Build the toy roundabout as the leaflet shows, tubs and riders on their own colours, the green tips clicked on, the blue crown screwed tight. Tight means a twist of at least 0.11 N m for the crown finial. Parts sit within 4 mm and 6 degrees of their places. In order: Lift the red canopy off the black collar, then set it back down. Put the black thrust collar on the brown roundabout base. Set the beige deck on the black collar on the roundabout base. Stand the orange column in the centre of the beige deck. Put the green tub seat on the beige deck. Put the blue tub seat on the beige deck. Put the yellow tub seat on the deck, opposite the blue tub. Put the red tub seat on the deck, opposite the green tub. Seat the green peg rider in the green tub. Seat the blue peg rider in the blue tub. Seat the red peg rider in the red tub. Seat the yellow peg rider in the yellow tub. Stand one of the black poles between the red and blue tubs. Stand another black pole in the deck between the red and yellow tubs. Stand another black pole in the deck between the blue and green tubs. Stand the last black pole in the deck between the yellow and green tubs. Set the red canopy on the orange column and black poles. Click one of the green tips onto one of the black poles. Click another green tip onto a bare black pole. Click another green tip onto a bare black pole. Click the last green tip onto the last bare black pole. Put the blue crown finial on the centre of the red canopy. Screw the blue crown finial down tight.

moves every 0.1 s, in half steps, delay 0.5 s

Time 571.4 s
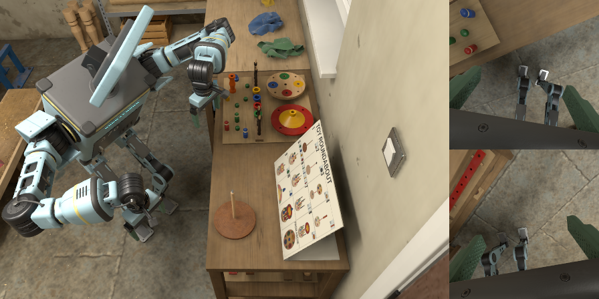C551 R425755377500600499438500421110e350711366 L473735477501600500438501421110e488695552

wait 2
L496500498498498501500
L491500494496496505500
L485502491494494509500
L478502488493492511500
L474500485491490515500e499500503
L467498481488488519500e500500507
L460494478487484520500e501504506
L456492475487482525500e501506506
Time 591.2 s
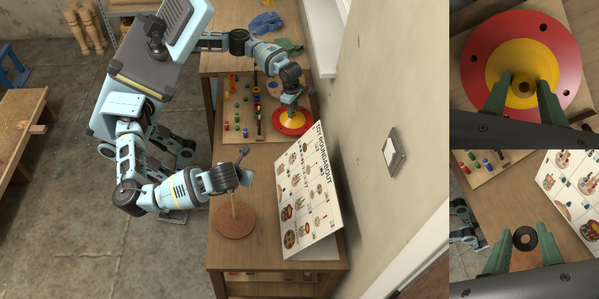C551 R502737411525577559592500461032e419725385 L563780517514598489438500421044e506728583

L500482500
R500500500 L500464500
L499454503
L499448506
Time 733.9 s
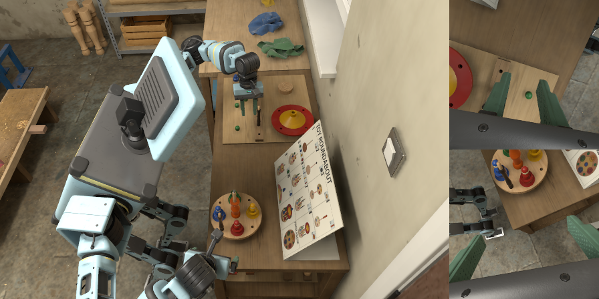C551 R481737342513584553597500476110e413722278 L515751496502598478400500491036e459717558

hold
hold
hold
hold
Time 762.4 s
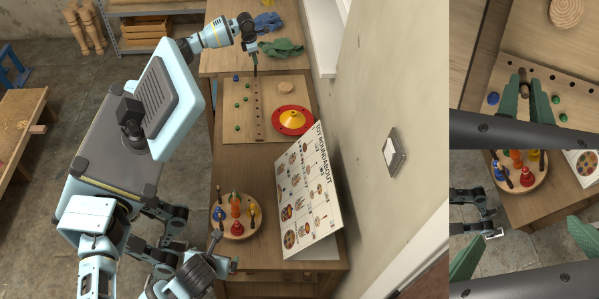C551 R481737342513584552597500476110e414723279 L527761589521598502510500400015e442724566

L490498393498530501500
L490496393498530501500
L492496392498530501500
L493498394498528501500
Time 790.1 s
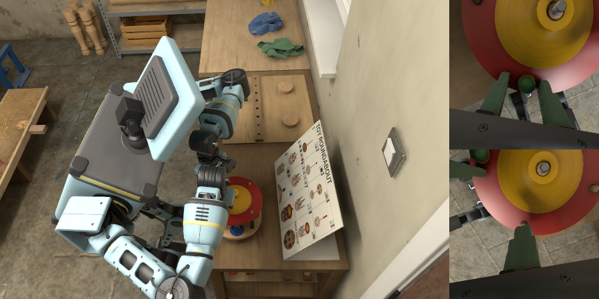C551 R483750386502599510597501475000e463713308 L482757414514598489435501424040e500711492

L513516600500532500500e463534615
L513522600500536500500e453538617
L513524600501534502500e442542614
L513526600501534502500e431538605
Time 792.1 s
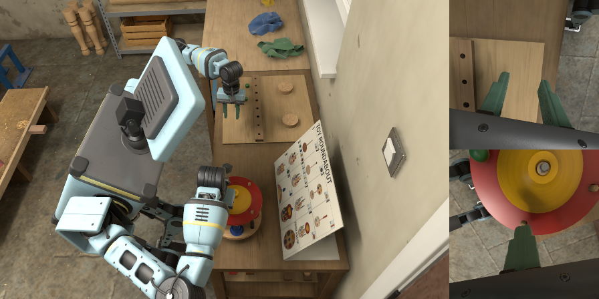C551 R483750386502599510597501475000e463713308 L496769509496598482402500521040e437725567

L513542581500522500500e500506500
L509542556500512500500
L505540530502506499500
L503522512
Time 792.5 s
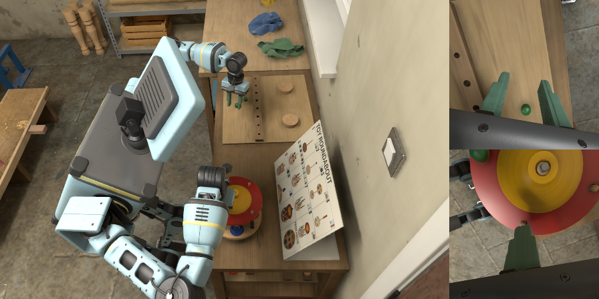C551 R483750385502599510597501475000e463713308 L499775531491598484412500547040e431723568

hold
hold
hold
hold
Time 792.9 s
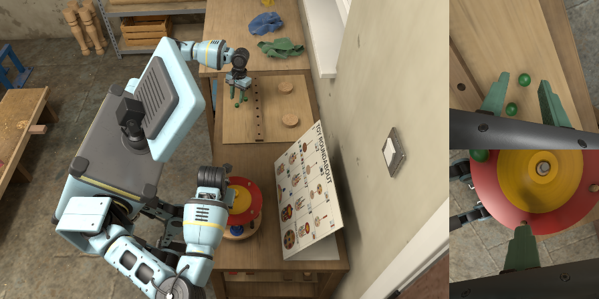C551 R483750386502599510597501475000e463713308 L501783548489598485420500560040e431725568

L499514498
L497528499
L500532500
L500530500
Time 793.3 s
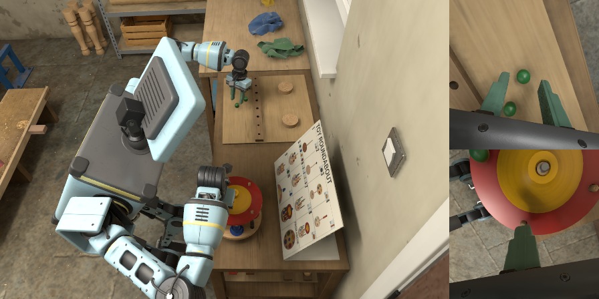C551 R483750385502599510597501475000e463713308 L502787551489598487421500562040e431725568

L499526498
L500518500
L500508500
hold
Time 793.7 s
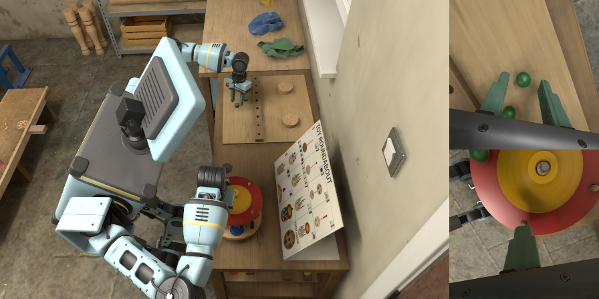C551 R483750386502599510597501475000e463713308 L501791551489598487421500562040e431725568

hold
L500504500500500500460
hold
hold
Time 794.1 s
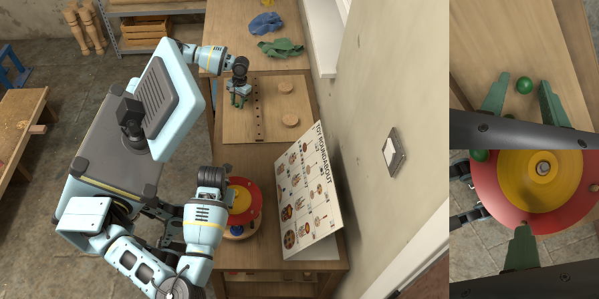C551 R483750385502599510597501475000e463713308 L502796550489598487421500562040e432725568

hold
hold
hold
L497482499
L498462489
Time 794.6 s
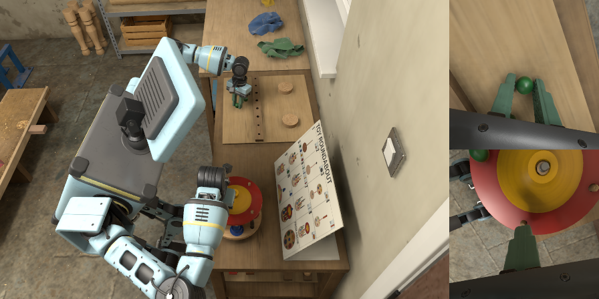C551 R483750385502599510597501475000e463713308 L502796550490599486421500562021e432725568

L502448461
L505446433500502500500
L507450413498506501500
L506458404498506501500
L506464400500506500500
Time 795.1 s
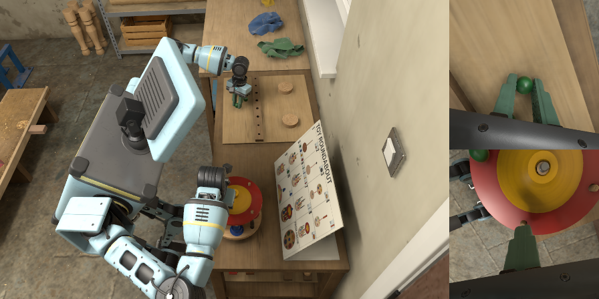C551 R483750386502599510597501475000e463713308 L501794550489599487421500562021e432725568

L507468399500506500500
L507470399499506503500e563508484
L506470397498506501500e570504475
L506470397500506500500e570502473
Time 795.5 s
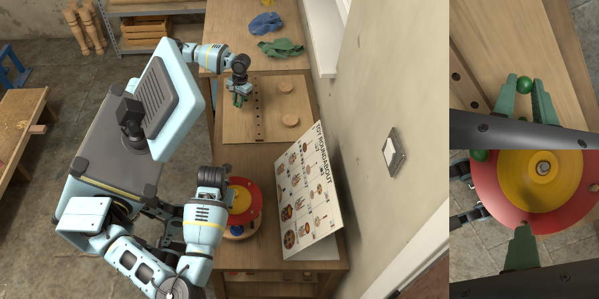C551 R483750385502599510597501475000e463713308 L502783537489599487422500563021e434725567

L506472397500506500500e577502464
L507470399500506500500e579500457
L507470399498506501500e577500454
L507470399498506501500e580494443
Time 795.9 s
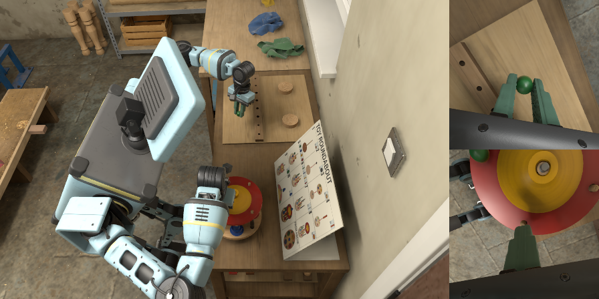C551 R483750386502599510597501475000e463713308 L504775515488598487425500567021e446727564

L507470399500506500500
L507470399500506500500
L508470396499506498500
L508470396499506498500
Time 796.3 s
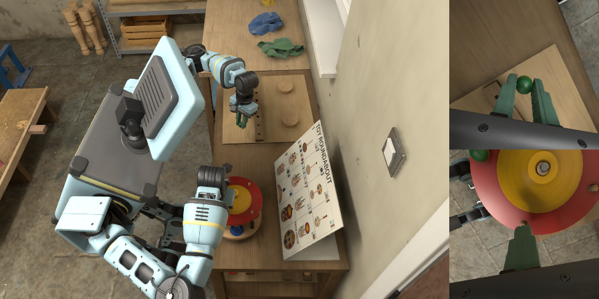C551 R483750386502599510597501475000e463713308 L505769494488599488428500570021e462727557

L507472399498506501500e559480416
L507470399498506501500e553476411
L507470399499506498500e546478408
L506472397499506498500e539480405
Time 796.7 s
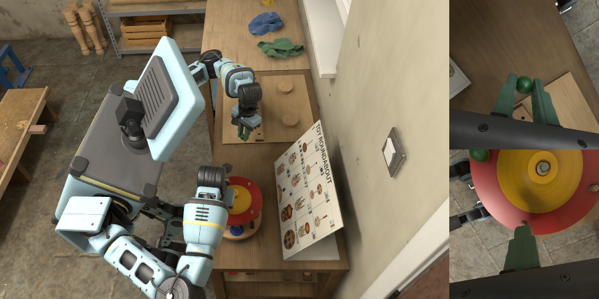C551 R483750386502599510597501475000e463713308 L506762469487598489432499573021e479726543

L506476397500506500500e533482402
Re497494499 L507484399500506500500e523480405
L507494406497504499500
L505510433
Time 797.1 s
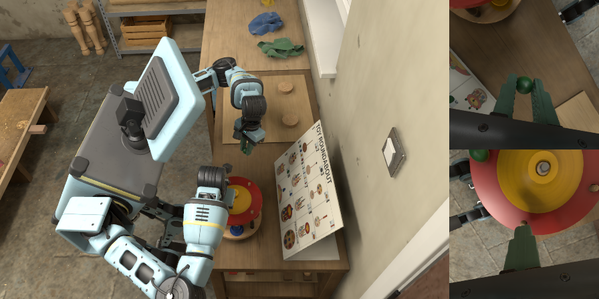C551 R483750386502599510597501475000e463713308 L508755446486598489435499576021e493722523

L503524463
L502516485
L501506497
hold
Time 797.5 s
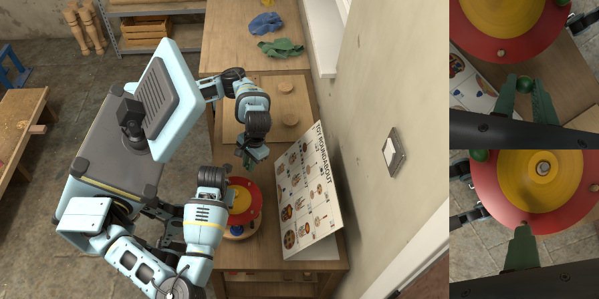C551 R483750385502600510597501475000e463713308 L509750423486598490439499579021e500717501

L500500500
R500502500 L500500500
R499510503 L498506504502500499500
R498518504 L497514507
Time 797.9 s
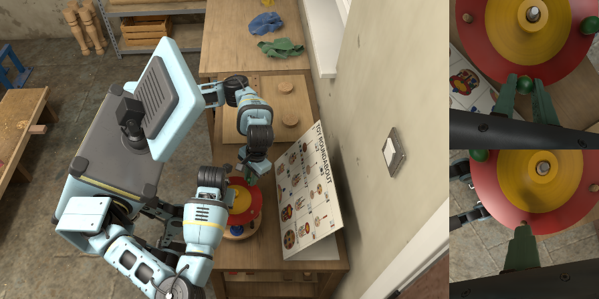C551 R483750386502599510597501475000e463713308 L509753413486598489440500580021e502718492

R497520502 L499516506502500499500
R500518500 L499512503
R500516500 L500512500
R500516500 L500514500
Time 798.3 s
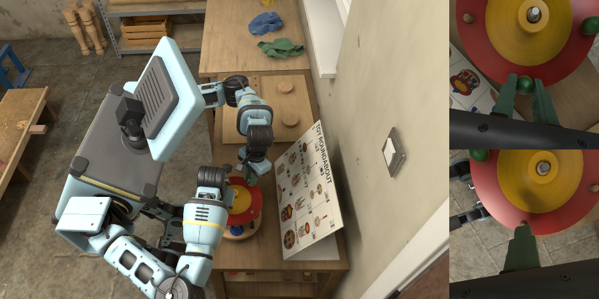C551 R483750386502599510597501475000e463713308 L509753413486598489440500580021e502719493

R500516500 L500516500
R500516500 L500520500
R500518500 L501524502
R502522499 L503528501
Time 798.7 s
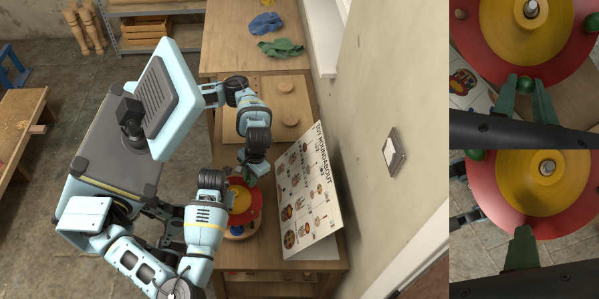C551 R483754386502599510597501475000e463715308 L509756414487599490440500580021e502720493

L503522501
hold
R502516499 L503516501
R502508499 L503510501
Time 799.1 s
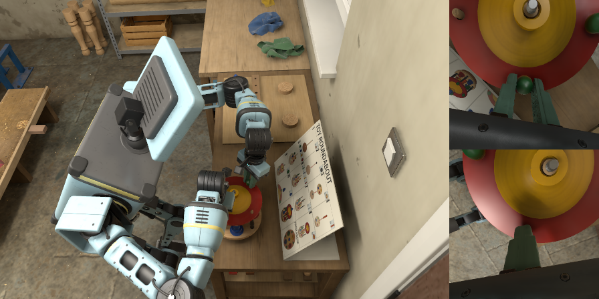C551 R482756386502599510597500475000e463716307 L509758414487599490440500580021e502721494

R502498499 L502504499
R500488500 L498500501502498499500
R500472500 L493500507500486500500
R500464500 L484500512500470500500e497496525
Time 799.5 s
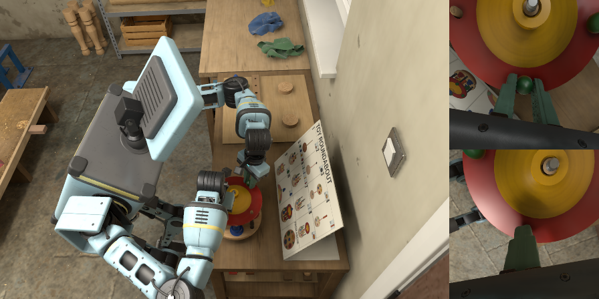C551 R482756386503599510597500475000e463716307 L509758414487599489440501580021e502722494

R501478502e500484500 L476500518500456500500e494490536
L468500520500446500500
R500498500 L460500518500436500500
L452502514501430502500
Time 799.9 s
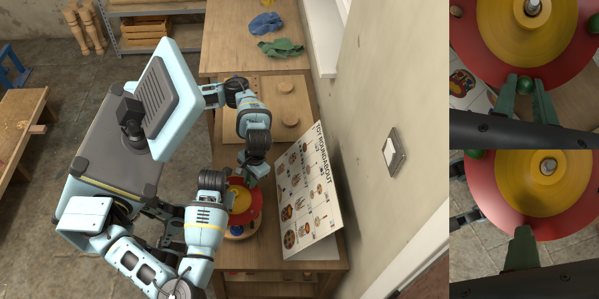C551 R482754386502599510597501475000e463716308 L509758414487599490438500578021e502722494

L448502507501424502500
L448502500501420502500e497476502
L450502491501422502500
L451502486500426500500
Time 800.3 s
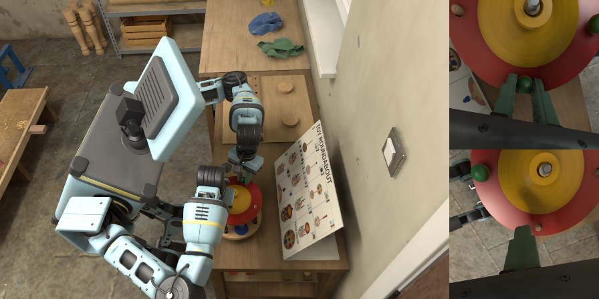C551 R483750386502599510597501475000e463713308 L503758418492599485414501551021e501720501

L458502482500432500500
L466502479501440502500
L474502481501452502500
L482502486501464502500
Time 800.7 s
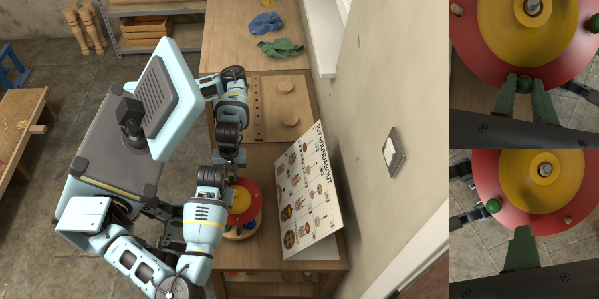C551 R482750386502599510597501475000e463712308 L492758419502599483400501495021e499717505

L494502494500486500500
L501502502500504500500
hold
hold
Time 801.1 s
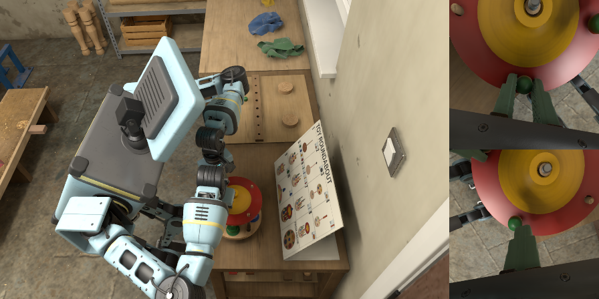C551 R482750386502599510597501475000e463712308 L484758415509598485412501453021e500712498

hold
L501500502501502502519
hold
L502502499500500500500
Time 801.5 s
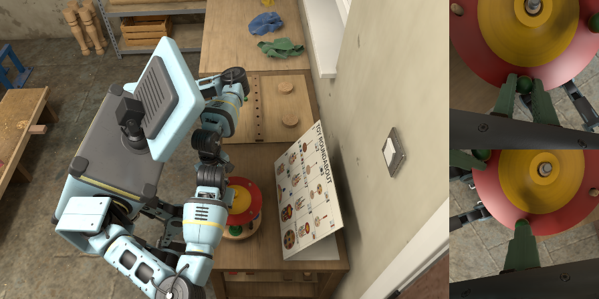C551 R482750386502599510597501475000e463712308 L482758414511598486419501442021e500711495

hold
L500490500
L500472500e496478500
L503460508
L504460518
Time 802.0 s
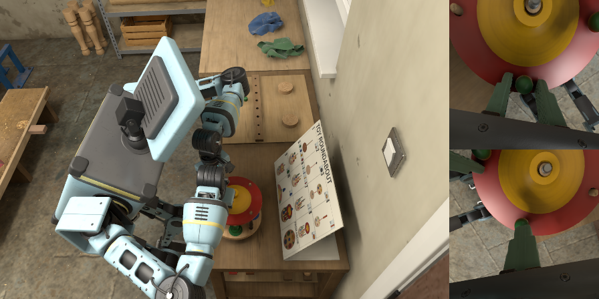C551 R482750386502599510597501475000e463712308 L482758414510599486418500443039e500711495

L509470541500498500500
L516486570500496500500
L518502593500494500500
L518512600500490500500
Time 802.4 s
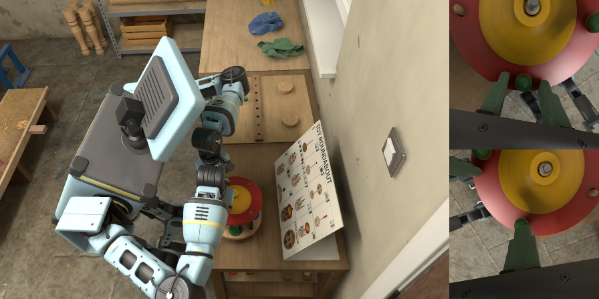C551 R482750386502599510597501475000e463712308 L482755414510598486418501442040e500709495

L520518600500488500500e457522609
L520522600501488502500e448522606
L519522599501488502500
L519524599500488500500
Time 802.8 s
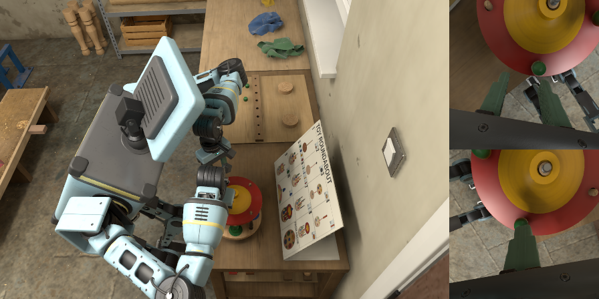C551 R482750386502599510597501475000e463712308 L484749423511598486419501441040e498707505

L519524602502488499500
L519524602503488501500
L519524599500488500500
L519524599500488500500
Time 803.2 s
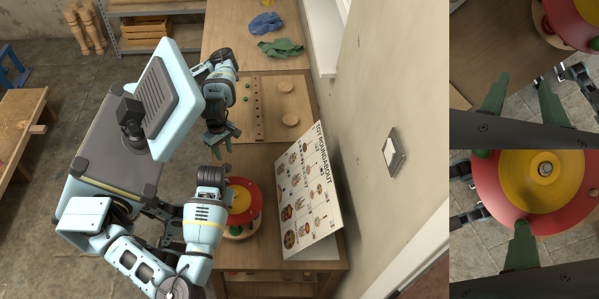C551 R482750386502599510597501475000e463713308 L488753445512598487424500435040e489712529

L520522600502488499500
L522522599502488499500
L519524599500488500500
L519524599500488500500
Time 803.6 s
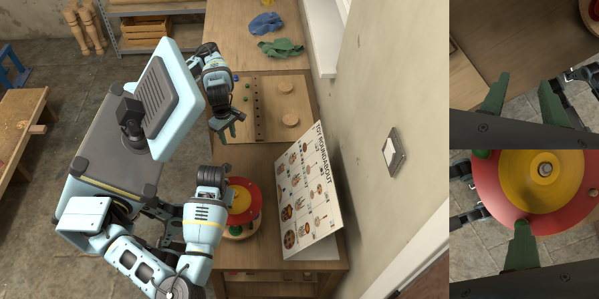C551 R482750386502599510597501475000e463713308 L493758468513598488430500428040e472719549

L519522599500488500500
L520522600500488500500
L520524600502488499500
L519524599503486501500e456504509
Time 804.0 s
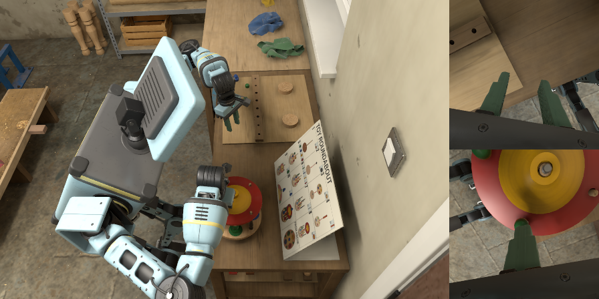C551 R482750386502599510597501475000e463713308 L498763490514598489437500422040e452724562

L521522598500486500500e465506505
L522524599500488500500e473502505
L520526600500488500500e480500503
L519528599502488499500e487502501
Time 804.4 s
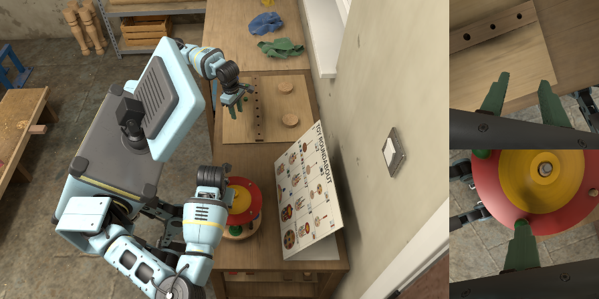C551 R482750386502599510597501475000e463713308 L502768509514598489444499417040e435724567

L519534594502490499500
L519540587500492500500
L515542569500494500500
L510540543
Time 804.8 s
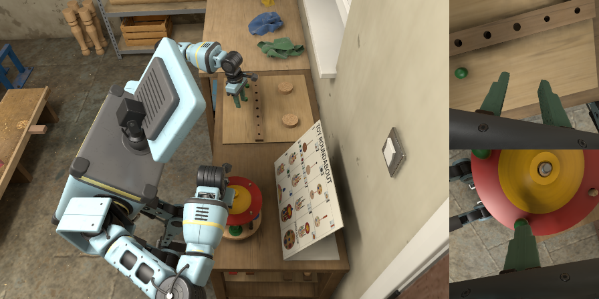C551 R482750386502599510597501475000e463713308 L507774534515598491453499412040e427725568

L506530520
hold
L500502500
hold
